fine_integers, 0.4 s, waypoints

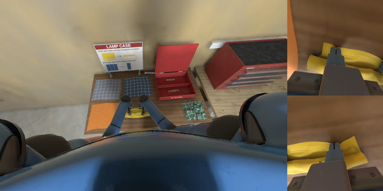R 402 -38 21, -1 1 -100, 0 -100 -1, 2. L 414 100 20, 0 0 -100, 1 -100 0, 2. Base. Head -6 63. Camera 93 -6 920, 45 -5 -89, -10 -99 0
40205,-3830,2135,-31337,25,91,179,41427,10049,2021,-31400,-88,26,181,0,0,0,-1016,10977

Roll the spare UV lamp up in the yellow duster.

44026,-3727,2254,-31436,-144,47,166,45139,9958,2126,-31366,55,-36,75,-2,-14,0,-1023,10976
